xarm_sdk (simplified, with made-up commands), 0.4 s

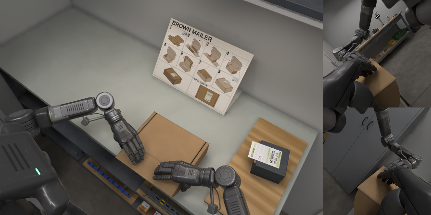R 348 -123 913, -11 44 -89, -22 86 45, 96, tips 15 -12 123, 21 106 124, 4 106 126, -13 107 122, -28 104 102. L 365 68 914, -18 -41 -89, 37 81 -45, 96, tips 15 12 123, 21 -106 124, 3 -106 126, -12 -106 122, -28 -103 103. Base. Camera 15 -280 1832, 53 31 -79, 51 -86 1
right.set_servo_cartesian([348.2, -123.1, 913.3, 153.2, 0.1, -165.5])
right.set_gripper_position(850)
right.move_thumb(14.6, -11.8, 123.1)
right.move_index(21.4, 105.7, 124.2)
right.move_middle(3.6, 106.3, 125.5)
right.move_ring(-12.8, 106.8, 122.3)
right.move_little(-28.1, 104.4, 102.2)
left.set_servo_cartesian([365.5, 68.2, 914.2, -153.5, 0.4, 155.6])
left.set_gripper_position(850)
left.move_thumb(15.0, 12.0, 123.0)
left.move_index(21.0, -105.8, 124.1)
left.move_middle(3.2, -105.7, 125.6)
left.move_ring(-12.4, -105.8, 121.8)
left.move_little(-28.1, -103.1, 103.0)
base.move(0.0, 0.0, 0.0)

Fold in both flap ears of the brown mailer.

right.set_servo_cartesian([349.4, -123.2, 915.1, 149.7, -0.2, -165.4])
right.move_thumb(14.8, -11.8, 123.2)
right.move_index(21.3, 105.7, 124.5)
right.move_middle(3.3, 95.9, 126.4)
right.move_ring(-12.8, 106.8, 121.3)
right.move_little(-28.3, 104.1, 102.3)
left.set_servo_cartesian([367.0, 67.2, 915.3, -150.0, -0.1, 156.0])
left.move_thumb(15.1, 11.4, 122.9)
left.move_middle(3.0, -97.0, 127.0)
left.move_ring(-12.4, -107.2, 121.7)
left.move_little(-28.4, -104.3, 102.0)
base.move(0.1, 0.1, 0.0)
